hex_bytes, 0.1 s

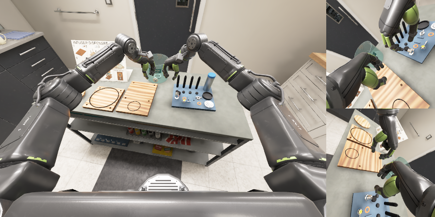R 42 376 526, 0 100 -1, -82 0 58, 28, tips 16 26 123, 23 70 125, 6 70 124, -10 40 65, -21 39 59. L -82 382 548, 0 100 -2, -52 -2 -85, 28, tips 16 -27 123, 23 -70 125, 6 -70 124, -10 -40 65, -21 -39 59. Base. Head 0 52. Camera 602, 0 79 62, 100 0 0

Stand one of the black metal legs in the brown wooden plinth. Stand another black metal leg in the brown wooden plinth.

7FF82980E8048007D594F8008008008008008008008008008008008008008008008037DE8098037F481295E800800800800800800800800800800800800800800800800800800800800
